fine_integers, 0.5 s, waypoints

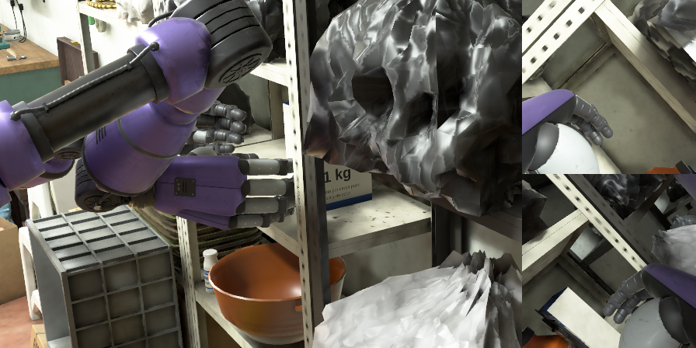R 735 -49 108, 92 36 -17, 36 -93 -1, 92, tips 26 23 217, 37 141 220, 7 141 220, -22 142 213, -48 145 191. L 739 205 130, 61 -79 -10, -79 -61 0, 116, tips 26 -10 218, 37 -153 220, 7 -153 220, -22 -154 213, -48 -156 191. Camera 57 -1507 614, 39 87 -31, 90 -43 -7
73532,-4948,10787,-21947,-4066,-18498,9182,2590,2307,21738,3655,14095,21987,702,14121,21951,-2183,14240,21314,-4808,14522,19070,73894,20512,13004,17688,-8655,16082,11626,2601,-1041,21802,3651,-15282,21951,666,-15291,21970,-2196,-15422,21256,-4791,-15556,19129

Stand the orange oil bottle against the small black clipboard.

66369,-4678,12043,-21898,-4428,-18316,9225,2593,2274,21737,3651,14109,21987,707,14127,21945,-2178,14271,21310,-4812,14528,19066,73068,20823,13039,17615,-8587,16106,11600,2671,-1004,21808,3653,-15265,21951,669,-15299,21973,-2189,-15352,21252,-4833,-15766,19105
